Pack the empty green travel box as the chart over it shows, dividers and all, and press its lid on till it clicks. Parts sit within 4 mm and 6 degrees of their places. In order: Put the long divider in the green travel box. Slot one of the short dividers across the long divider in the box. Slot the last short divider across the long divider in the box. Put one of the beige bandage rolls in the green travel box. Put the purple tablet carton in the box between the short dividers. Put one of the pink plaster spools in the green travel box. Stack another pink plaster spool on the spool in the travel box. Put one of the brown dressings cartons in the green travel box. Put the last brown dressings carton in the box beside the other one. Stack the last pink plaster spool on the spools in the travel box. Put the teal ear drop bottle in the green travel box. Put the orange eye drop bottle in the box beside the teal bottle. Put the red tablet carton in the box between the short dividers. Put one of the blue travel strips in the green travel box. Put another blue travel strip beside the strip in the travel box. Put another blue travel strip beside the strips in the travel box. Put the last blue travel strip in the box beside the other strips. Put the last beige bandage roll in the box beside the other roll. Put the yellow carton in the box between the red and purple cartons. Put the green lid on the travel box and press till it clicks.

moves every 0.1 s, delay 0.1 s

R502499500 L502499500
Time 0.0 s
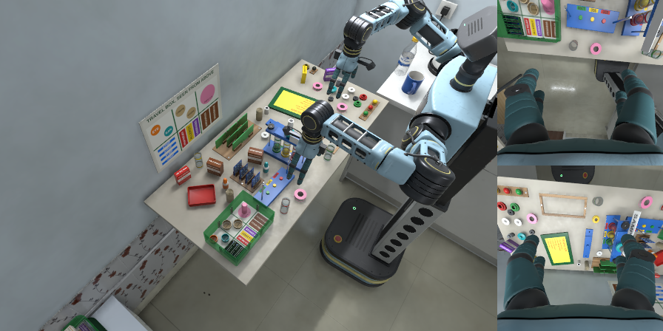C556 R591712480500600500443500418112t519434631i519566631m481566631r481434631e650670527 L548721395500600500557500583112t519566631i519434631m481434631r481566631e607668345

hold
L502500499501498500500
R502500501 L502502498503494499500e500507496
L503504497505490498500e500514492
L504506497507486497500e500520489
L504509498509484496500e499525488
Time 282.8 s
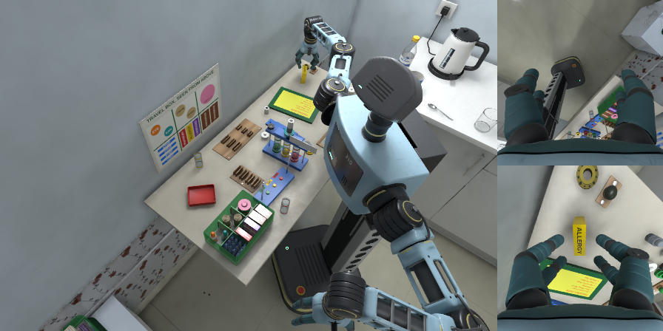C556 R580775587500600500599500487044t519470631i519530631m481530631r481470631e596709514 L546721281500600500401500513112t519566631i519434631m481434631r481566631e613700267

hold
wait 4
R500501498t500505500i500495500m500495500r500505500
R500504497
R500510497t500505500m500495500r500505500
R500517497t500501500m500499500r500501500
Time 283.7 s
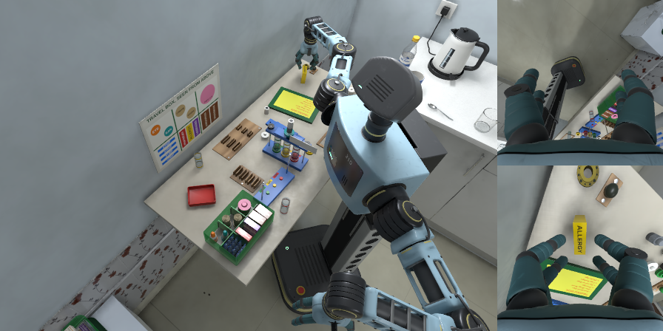C556 R580776586500600500599500487037t519474631i519527631m481527631r481473631e597709513 L546721281500600500401500513112t519566631i519434631m481434631r481566631e613700267

R500520498t500507498i500491498m500491498r500510498
R500518499t500502500i500497500m500498500r500502500
R500512500t500506499i500492498m500491498r500509498
Rt500499501i500501501m500501501r500498501
Ri500502501m500502501
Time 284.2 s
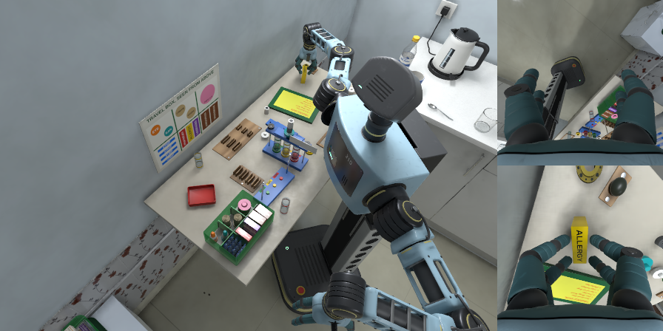C556 R580783586500600500599500487025t519479631i519520630m481520630r481480630e596712513 L546721281500600500401500513112t519566631i519434631m481434631r481566631e613700267

hold
Rr500498500
Rt500505500i500496500m500495500r500505500
hold
Rt500506500i500495500m500495500r500505500
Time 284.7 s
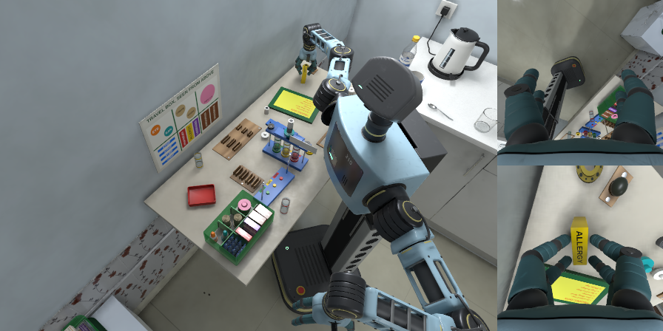C556 R580784586500600500599500487023t519481631i519520631m481520631r481480631e596713513 L546721281500600500401500513112t519566631i519434631m481434631r481566631e613700267

Rt500506500i500496500m500495500r500505500
Rt500502499i500497499m500497499r500504499
Rt500505498i500492497m500491497r500508497
Ri500491496m500491496r500509496
Rt500505498i500492497r500508497
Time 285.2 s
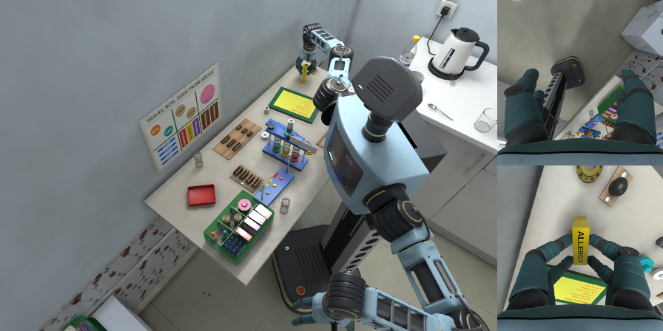C556 R580784586500600500599500487018t519484631i519518631m481517631r481483631e596713513 L546721281500600500401500513112t519566631i519434631m481434631r481566631e613700267

R500497499m500492497
R500487499
R499474498
R492463491
R483458481e524482492
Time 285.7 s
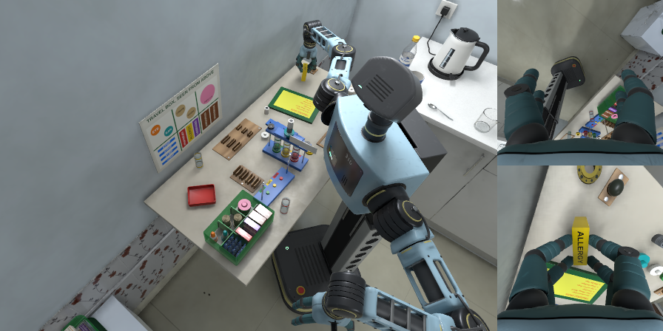C556 R579778586500600500599500487018t519484631i519518630m481517631r481483631e597711513 L546721281500600500401500513112t519566631i519434631m481434631r481566631e613700267

R468459467e527485489
R457462456
R449469448
R447474444
R447479441499496500500e507494496
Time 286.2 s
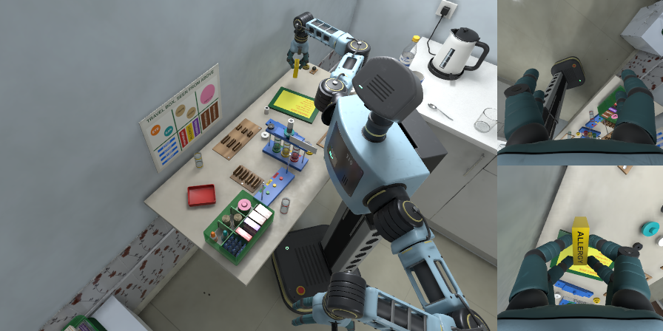C556 R563762570500600501599500487018t519484631i519518630m481517631r481483631e607703509 L546721281500600500401500513112t519566631i519434631m481434631r481566631e613699267

R449482439499491500500e502497499
R451485436499484501500e499498501
R455487434498478501500e495498503
R458489430498471500500e493500504
R461491429499466500500e488499507
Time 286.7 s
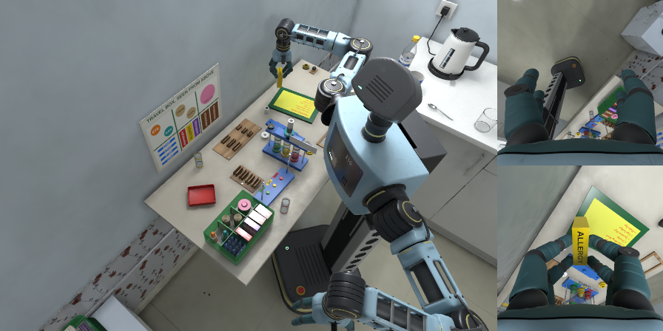C556 R540755543500600501600500508018t519484631i519518630m481517631r481483631e609701508 L546721281500600500401500513112t519566631i519434631m481434631r481566631e613700267

R464493427499461500500e484499508
R467494426499458500500e479500510
R469495425498455500500e475501512
R471496426498453500500e468501513
R474498427498451500500e463500512
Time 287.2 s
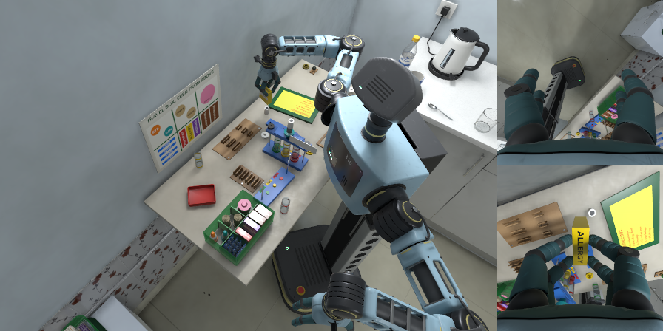C556 R524752512500600501577499564018t519484631i519518630m481517631r481483631e601700512 L546721281500600500401500513112t519566631i519434631m481434631r481566631e613700267

R476499429499450500500e457501512
R478499429499450500500e450501511
R479499430499450500500
R481499429498450500500
R482499429498451500500
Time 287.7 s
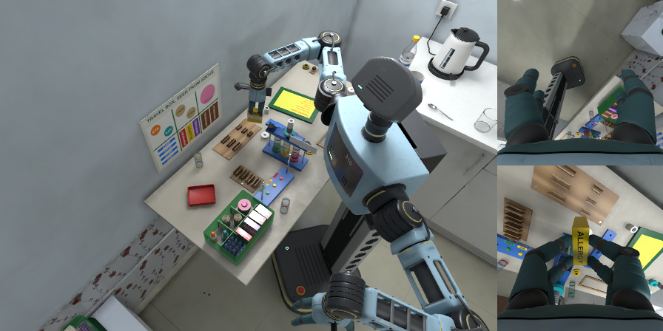C556 R513751481501600501513499599018t519484631i519518630m481517631r481483631e581700518 L546721281500600500401500513112t519566631i519434631m481434631r481566631e613700267

R484500429499451500500
R486500428499450501500
R488500427499450501500
R489500427498450500500
R491500426499450500500e429499460 Le499500500
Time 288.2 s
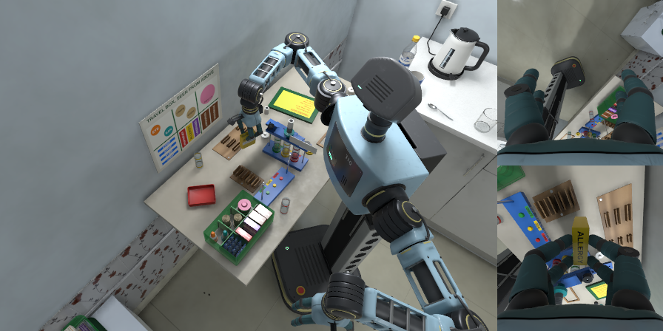C556 R505752450500600501442499581018t519484631i519518630m481517631r481483631e550700514 L546721281500600500401500513112t519566631i519434631m481434631r481566631e613700267

R493501426499450500500e433498452
R496501425499451500500e438497444
R498502424499451500500e445498440
R500502423499451500500
R502502422499450500500
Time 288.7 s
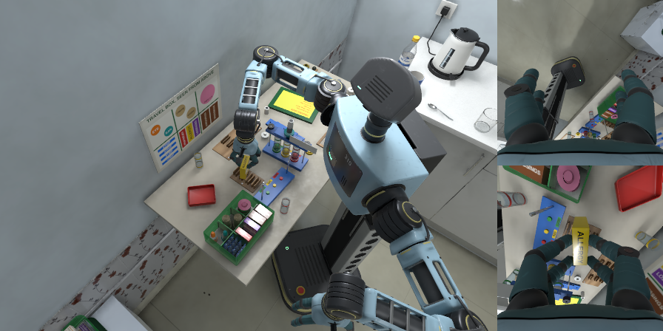C556 R501752417501600501402500520018t519484631i519518630m481517631r481483631e520699494 L546721281500600500401500513112t519566631i519434631m481434631r481566631e613700267

R504503422499450500500
R505504422498450500500
R505507423498451501500
R505510426498453501500
R504515439499460501500
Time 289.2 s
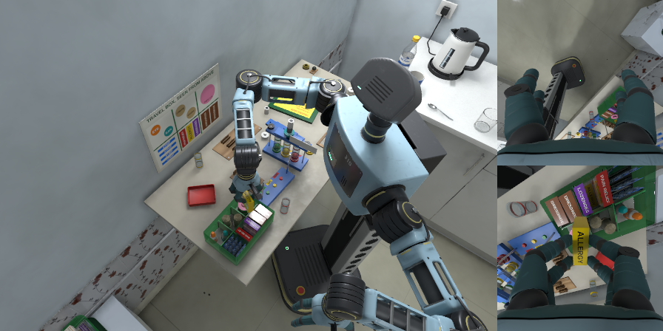C556 R501755383501600501415501448018t519484631i519518630m481517631r481483631e505700462 L546721280500600500401500513112t519566631i519434631m481434631r481566631e613700267

R503517455499470501500
R502516475499483501500
R501512490
R500508499
R500504501499499500500
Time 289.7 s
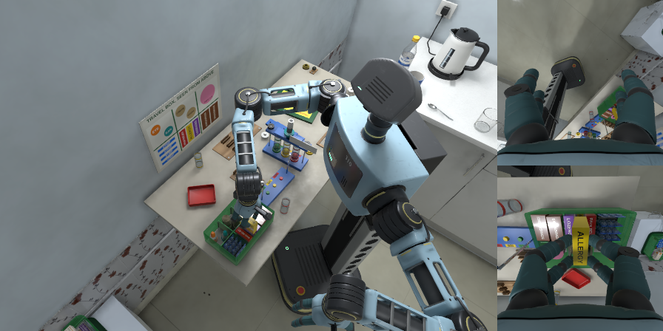C556 R502761367500600501437501422018t519484631i519518630m481517631r481483631e504703444 L546721280500600501401500513112t519566631i519434631m481434631r481566631e613700267

hold
R501500501499500500500
hold
hold
hold
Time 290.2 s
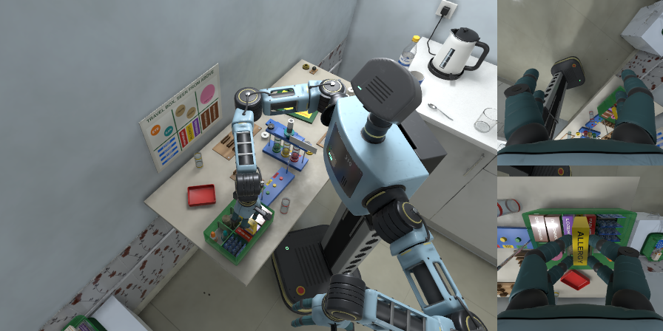C556 R502762367500600500437500422018t519484631i519518630m481517631r481483631e504704444 L546721280500600501401500513112t519566631i519434631m481434631r481566631e613700267

hold
hold
R501499502
R501499503
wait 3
R501508502501499501500
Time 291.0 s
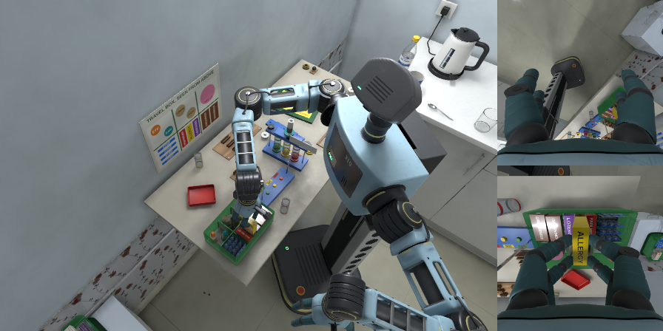C556 R502762368500600500437500422018t519484631i519518630m481517631r481483631e504704445 L546721280500600501401500513112t519566631i519434631m481434631r481566631e613700267

R502516503501498501500
R502520503
R501520502
R500521502
R501524502
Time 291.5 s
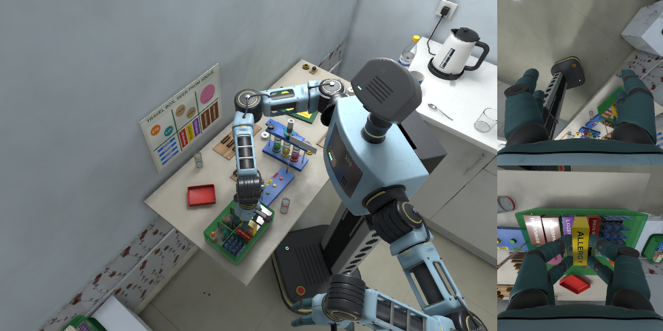C556 R502769368499600501439500421018t519484631i519518630m481517631r481483631e504706444 L546721280500600501401500513112t519566631i519434631m481434631r481566631e613700267

R501526502
R501523501
R501516501
R501507501
hold
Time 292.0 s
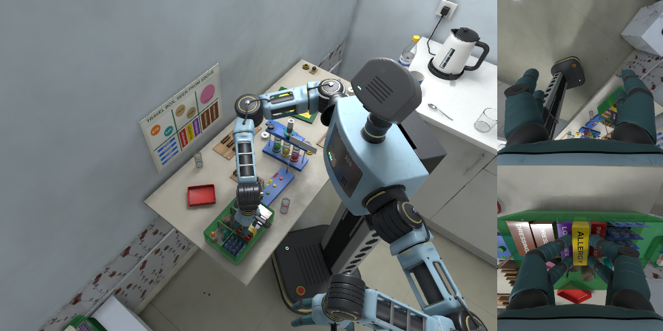C556 R502779368499600501439500421018t519484631i519518630m481517631r481483631e505711443 L546721280500600501401500513112t519566631i519434631m481434631r481566631e613700267

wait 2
Rt500502499i500496499m500496499r500504499
Rt500501500i500501500m500501500r500501500
Rt500498500i500502500m500502500r500498500
Rt500496500i500504500m500504500r500496500
hold
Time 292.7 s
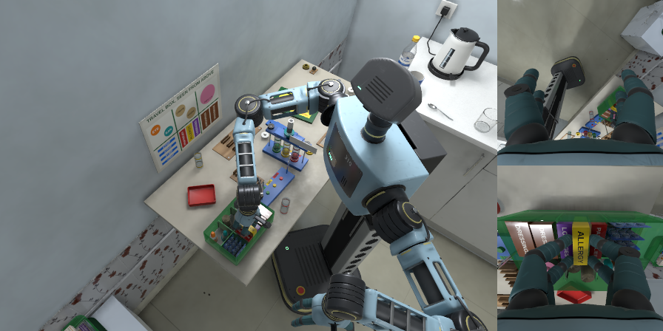C556 R502779368499600501439500421020t519483631i519519631m481519631r481482631e505711443 L546721280500600501401500513112t519566631i519434631m481434631r481566631e613700267

Rt500497500i500502500r500497500
Rt500498500
hold
R501495501
R501487501
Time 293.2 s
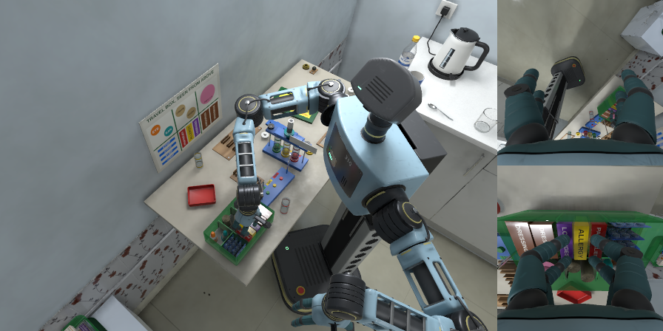C556 R502779368499600501439500421027t519478631i519522631m481522631r481478631e505711443 L546721280500600501401500513112t519566631i519434631m481434631r481566631e613700267

R501474501
R501460501
R501451501
R501448501
R501454502
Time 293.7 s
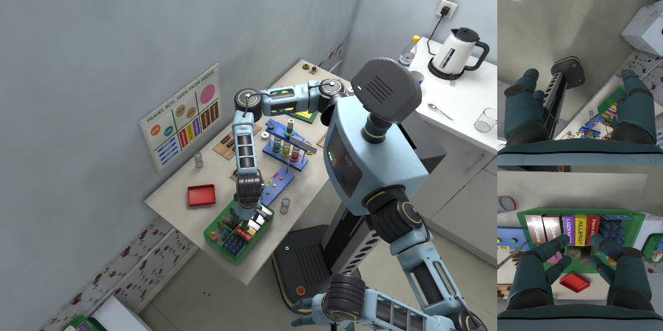C556 R502764368499600501439500421028t519478631i519522631m481522631r481478631e504706444 L546721280500600501401500513112t519566631i519434631m481434631r481566631e613700267

R501464502
R501477501
R500488501
hold
hold
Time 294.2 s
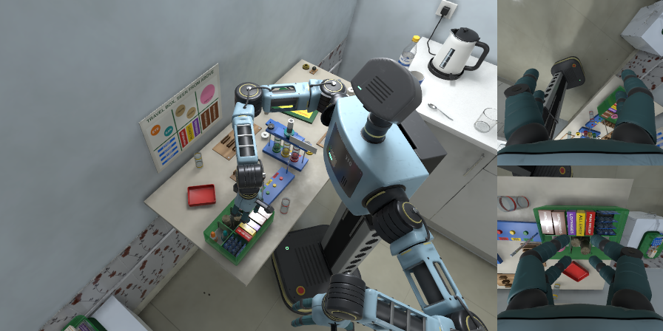C556 R502752368499600501439500421028t519478631i519522631m481522631r481478631e504699444 L546721280500600501401500513112t519566631i519434631m481434631r481566631e613700267

hold
B500500498
B500499492
B501498482
B502498472
B502497462
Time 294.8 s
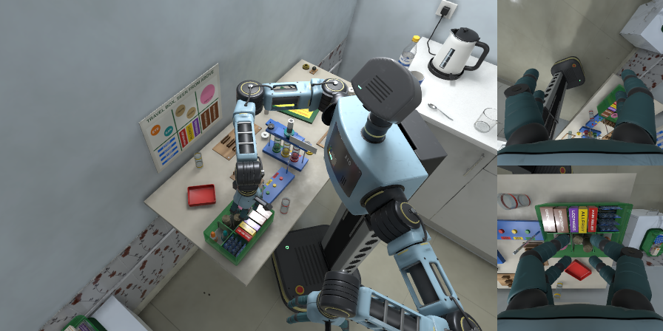C556 R501752372499600501436500423028t519478631i519522631m481522631r481478631e505699447 L542721283500600501401500516112t519566631i519434631m481434631r481566631e610700267

B502496454
B503495446
B503494439
B504494432
B504493427
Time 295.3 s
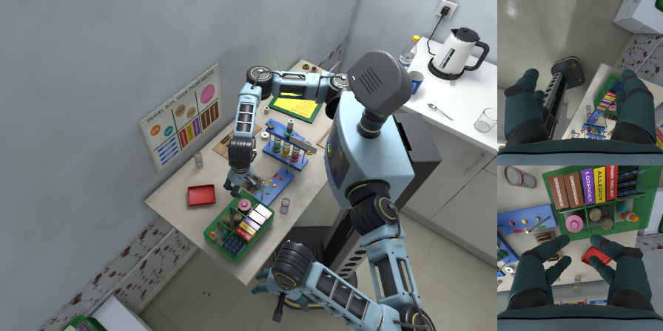C556 R496752394499600501423500437028t519478631i519522631m481522631r481478631e514699466 L519721299500600501406500535112t519566631i519434631m481434631r481566631e586700270

B504493423
B504492420
B504493417
B504492416
B504492416
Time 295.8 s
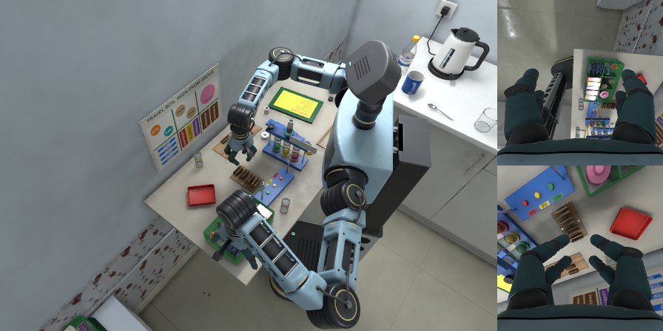C556 R497752428500600501408500462028t519478631i519522631m481522631r481478631e534699491 L492721330500600501420500560112t519566631i519434631m481434631r481566631e548700283

B504492418
B504493420
B504493424
B503494429
B503494434
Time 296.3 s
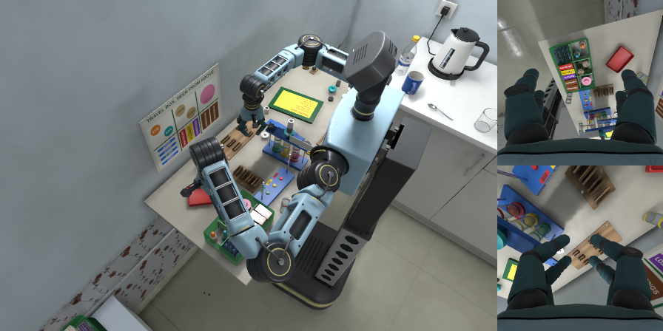C556 R509752461500600501400500490028t519478631i519522631m481522631r481478631e563699510 L475721368500600500441500581112t519566631i519434631m481434631r481566631e515700308

B503495441
B503495448
B502496457
B502497466
B501498475
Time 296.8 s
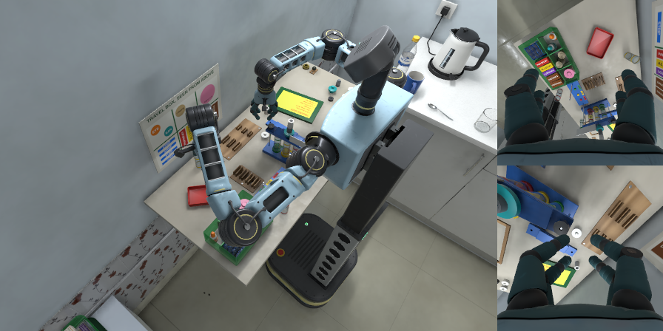C556 R521752480500600501400500509028t519478631i519522631m481522631r481478631e585699519 L471721396501600500457500591112t519566631i519434631m481434631r481566631e497700330

B501499484
hold
hold
R501499500500501500500t500499500i500501500m500501500r500499500 Lt500499500i500501500m500501500r500499500 B500500500
R502494504500505500500t500487500i500513500m500513500r500487500 Lt500488500i500512500m500512500r500488500
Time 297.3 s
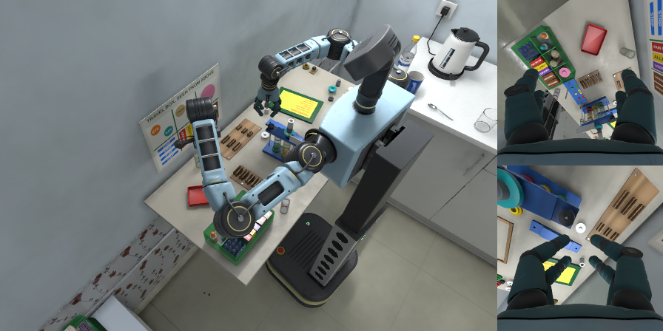C556 R524752483500600501401500513028t519478631i519522631m481522631r481478631e591699520 L470721401501600500461500592112t519566631i519434631m481434631r481566631e493700336

R502490510501511500500t500475500i500525500m500525500r500475500 L503499502t500488500i500512500m500512500
R502490519502522500500t500475500i500525500m500526500r500475500 L507497509500499500500t500489500i500511500m500511500r500489500
R501493527503532499500 L512496519500498499500t500498501i500504501m500504501r500496501
R500498533504540499500 L521502536501496498500t500487501i500520501m500520501r500480501
R500503536504544498500 L529510551501494497500t500498500i500504500m500504500r500496500
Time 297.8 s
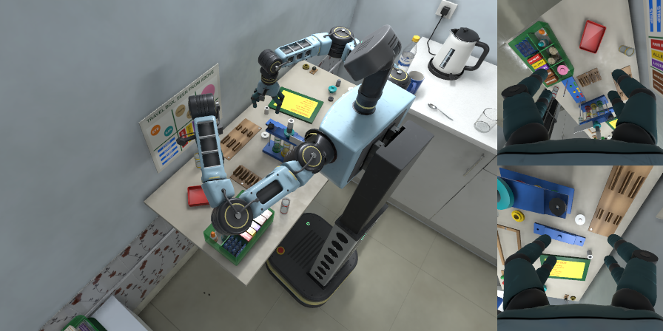C556 R524749490502600503409501541081t519451631i519548631m481548632r481452632e592697521 L473720405501600500460500592089t519553632i519447632m481447632r481553632e491699338

R502506537504545497500 L535519561502493497500t500487500i500520500m500520500r500480500
R506508538504546497500 L537524565502493497500t500504499i500494499m500494499r500506499
R512510539503546497500 L538527565503493496500t500504499
R518512541503545497500 L538528565503492496500e478487550
R525514542502545496500 L539528565504491496500i500495499m500495499r500505499e481488554
